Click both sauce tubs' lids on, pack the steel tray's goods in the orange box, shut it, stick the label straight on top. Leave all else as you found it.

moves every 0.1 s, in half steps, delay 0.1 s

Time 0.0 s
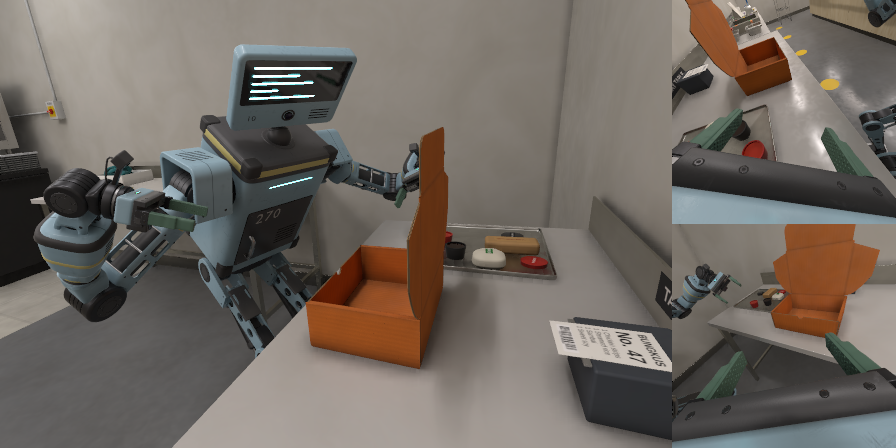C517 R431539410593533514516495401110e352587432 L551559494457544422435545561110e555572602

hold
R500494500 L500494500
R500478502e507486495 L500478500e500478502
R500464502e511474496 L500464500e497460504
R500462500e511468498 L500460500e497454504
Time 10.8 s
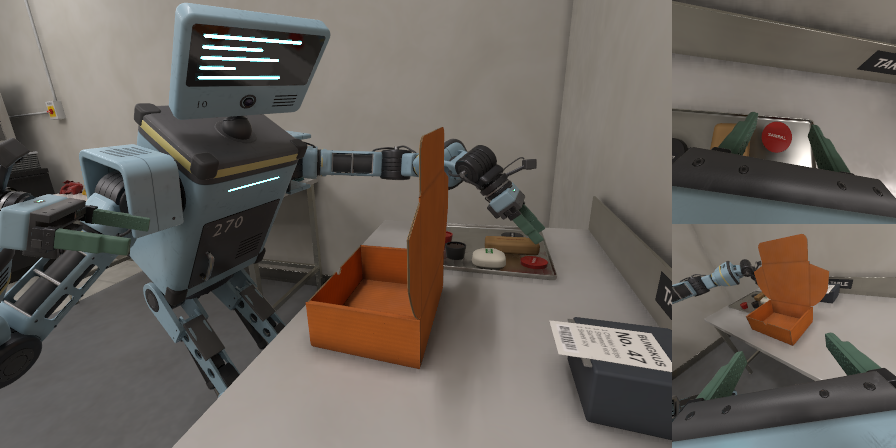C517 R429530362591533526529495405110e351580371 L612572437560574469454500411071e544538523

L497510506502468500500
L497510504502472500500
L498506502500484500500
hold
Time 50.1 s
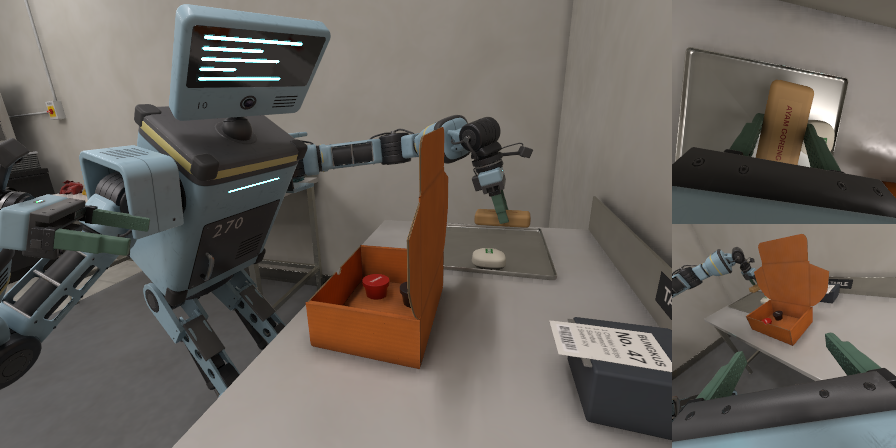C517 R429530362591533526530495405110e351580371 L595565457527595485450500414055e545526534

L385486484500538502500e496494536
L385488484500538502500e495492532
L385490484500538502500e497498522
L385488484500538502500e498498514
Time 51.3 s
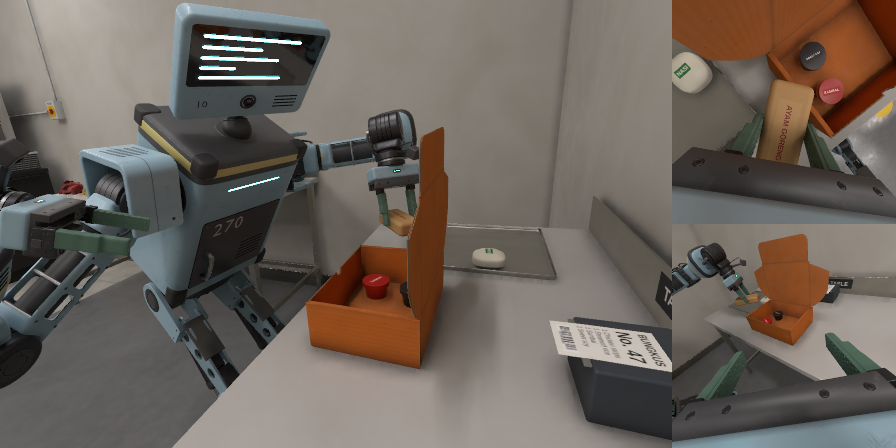C517 R429530362591533526529495405110e351580371 L531559438507595470403500477055e545524528

L445502400500538502500
L447500398498538500500
L447502400498538500500
L447502400498536500500
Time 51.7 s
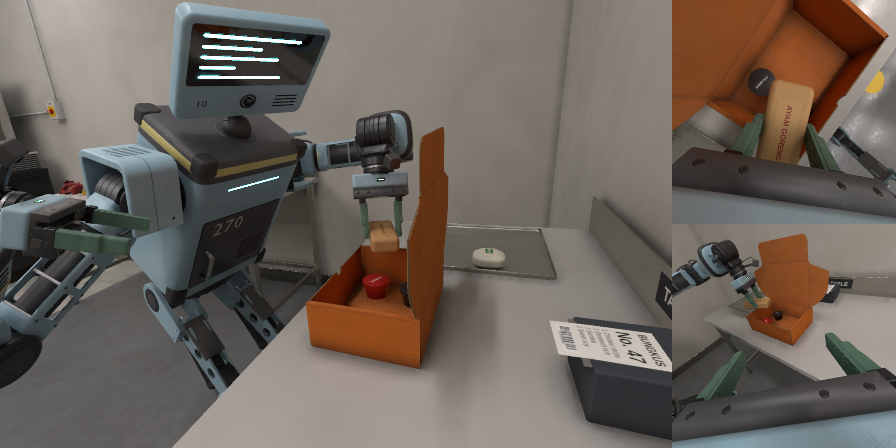C517 R429530362591533526529495405110e351580371 L517559415497595470400500509055e540523501

L447502402498536500500
L450502407498534500500
L463502427500526500500
L475500452500518500500
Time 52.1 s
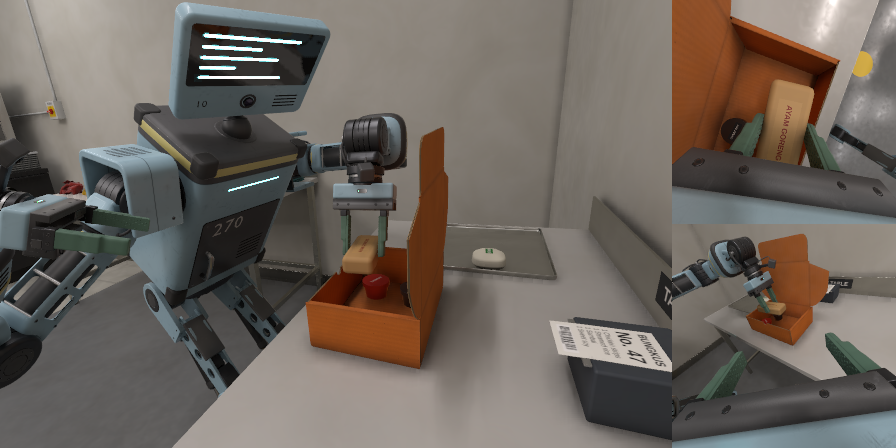C517 R429530362591533526529495405110e351580371 L506560394489595472406500535055e530523482

L488500476
L497500493498502500500
hold
hold
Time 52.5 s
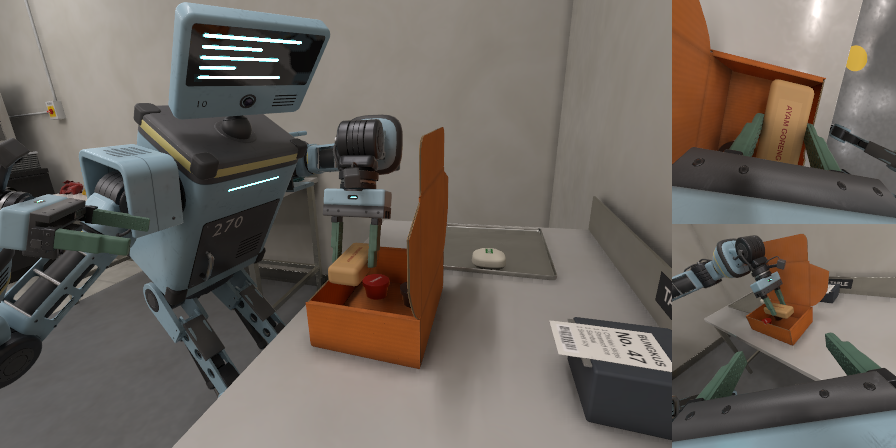C517 R429530362591533526529495405110e351580371 L504560390488595472408500540055e528523479

L500498500
hold
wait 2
L502516498
L505534497
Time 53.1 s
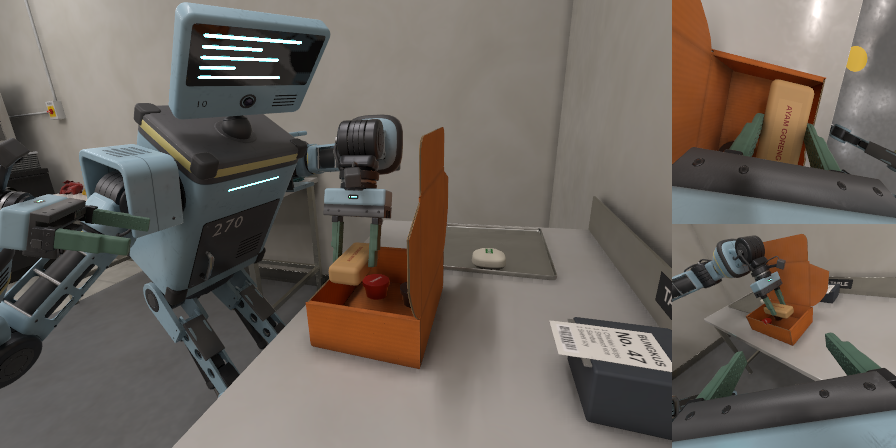C517 R429530362591533526529495405110e351580371 L504560390488595472408500540055e529523479

L504556499
L502568500
L500574500
L500570500
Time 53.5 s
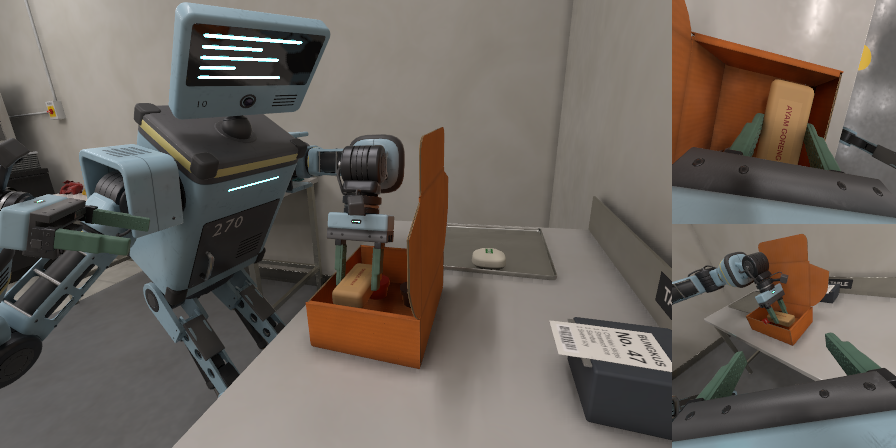C517 R429530362591533526529495405110e351580371 L505573389488595472408500540055e529529479

L500556502
L500540502
L500526500
L500520500500500500510
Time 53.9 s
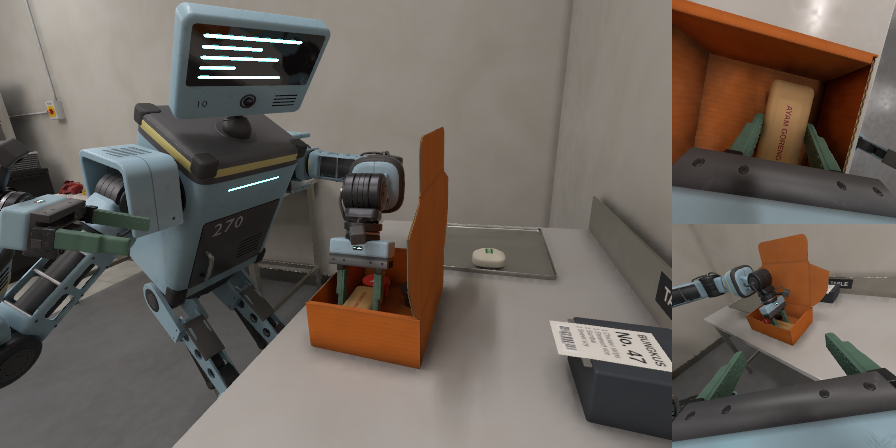C517 R429530362591533526529495405110e351580371 L504584390488595472408500540055e529536480

L500512500
hold
hold
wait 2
L500476500
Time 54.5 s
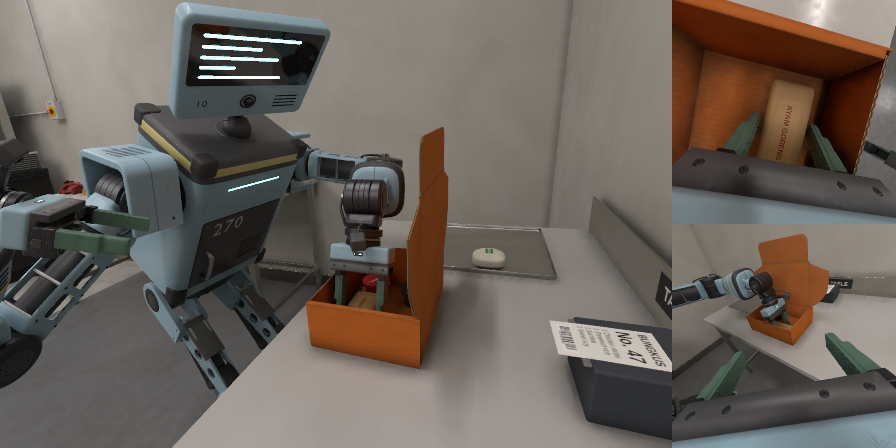C517 R429530362591533526529495405110e351580371 L505586389488595472408500540065e529538480

L500450500
L500422500
L504404503500500500503
L515406519498492500500
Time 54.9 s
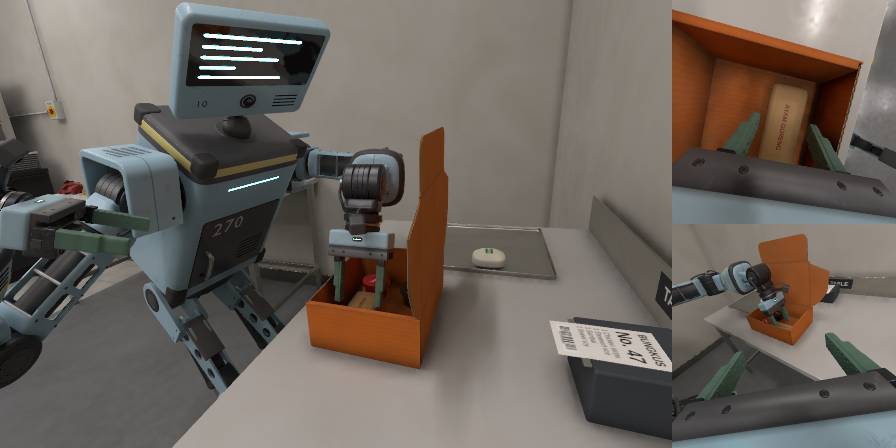C517 R429530362591533526529495405110e351580371 L505577389488595472408500540065e529533480

L528426539496482499507
L545458560492474497500
L555484576490468496505e546486590
L562498583490464496500e545496600
